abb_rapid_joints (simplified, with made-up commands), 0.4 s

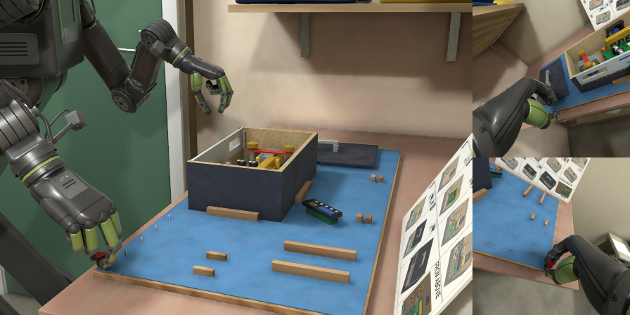R joints 25 111 -91 120 -28 -26 152, 234 -518 34, 10 14 -99, 82 -57 0, 9, tips 15 33 125, 24 57 126, 7 59 126, -9 41 60, -21 40 54. L joints 26 16 -46 129 1 -98 41, 420 40 136, 17 -3 -98, -97 17 -18, 18, tips 15 -31 124, 24 -63 126, 6 -63 125, -10 -40 66, -22 -39 59. Torso joints 427. Base. Camera 384 -1222 390, 7 95 -29, 100 -7 -1
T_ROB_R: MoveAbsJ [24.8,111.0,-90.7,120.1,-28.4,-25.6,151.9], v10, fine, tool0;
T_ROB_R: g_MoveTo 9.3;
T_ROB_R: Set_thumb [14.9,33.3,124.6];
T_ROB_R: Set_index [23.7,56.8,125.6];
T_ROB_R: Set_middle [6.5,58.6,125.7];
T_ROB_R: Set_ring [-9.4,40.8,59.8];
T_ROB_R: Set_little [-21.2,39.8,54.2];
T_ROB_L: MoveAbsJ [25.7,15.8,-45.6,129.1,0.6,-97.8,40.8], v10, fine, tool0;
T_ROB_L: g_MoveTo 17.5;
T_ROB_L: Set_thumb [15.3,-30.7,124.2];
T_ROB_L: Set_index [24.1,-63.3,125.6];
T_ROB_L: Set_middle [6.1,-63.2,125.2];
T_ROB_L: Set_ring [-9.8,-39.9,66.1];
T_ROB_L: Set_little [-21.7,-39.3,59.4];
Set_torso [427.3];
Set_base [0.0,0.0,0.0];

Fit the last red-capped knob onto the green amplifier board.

T_ROB_R: MoveAbsJ [21.8,119.6,-81.1,125.4,-20.0,-22.6,147.0], v200, fine, tool0;
T_ROB_R: g_MoveTo 0.0;
T_ROB_R: Set_thumb [15.6,41.1,122.3];
T_ROB_R: Set_index [22.9,53.5,124.5];
T_ROB_R: Set_middle [6.3,54.4,124.2];
T_ROB_R: Set_ring [-10.4,41.8,58.8];
T_ROB_R: Set_little [-20.9,40.0,53.9];
T_ROB_L: Set_thumb [15.3,-30.4,124.2];
T_ROB_L: Set_index [24.1,-63.2,125.6];
T_ROB_L: Set_ring [-9.9,-39.9,66.2];
T_ROB_L: Set_little [-21.2,-39.1,59.5];
